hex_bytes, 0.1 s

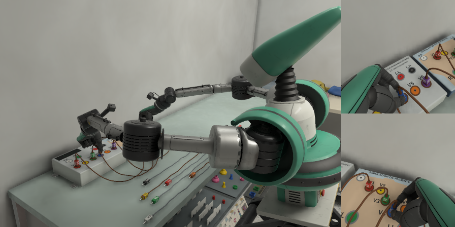R -129 537 1257, -25 93 -28, -70 2 71, 0, tips 15 35 124, 16 57 125, 7 45 63, -10 43 56, -22 42 51. L -282 523 1027, 28 93 26, 71 -2 -70, 0, tips 15 -36 125, 16 -58 125, 7 -45 64, -10 -43 57, -22 -42 52. Base. Camera 1419, 1 34 94, 100 -2 0

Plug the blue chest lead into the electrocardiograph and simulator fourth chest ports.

7F480081B800800800FFF8008008008008008008008008008008008008008008007EE801827800800800FFF8007E67F380280F7F2800800800800800800800800800800800800
